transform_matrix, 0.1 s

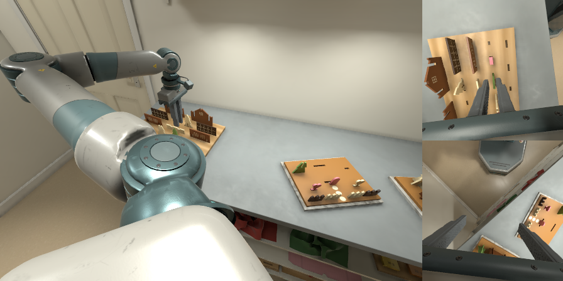R 600 -25 300, 0 0 -100, 0 100 0, 128. L 166 705 142, 0 0 -100, -73 -69 0, 18. Base. Head 69 43. Camera 82 80 603, 26 68 -68, 93 -36 0
right matrix: -1.000 0.001 -0.001 0.600 0.001 1.000 -0.001 -0.025 0.001 -0.001 -1.000 0.300; gripper: 0.128
left matrix: 0.688 -0.726 0.004 0.166 -0.726 -0.688 -0.003 0.705 0.005 -0.001 -1.000 0.142; gripper: 0.018
base: 0.000 0.000 0.000
head: 1.205 0.751

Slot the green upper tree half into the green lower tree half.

right matrix: -1.000 0.001 0.000 0.601 0.001 1.000 0.000 -0.025 0.000 0.000 -1.000 0.300
left matrix: 0.675 -0.738 -0.005 0.144 -0.738 -0.675 -0.001 0.724 -0.003 0.005 -1.000 0.128
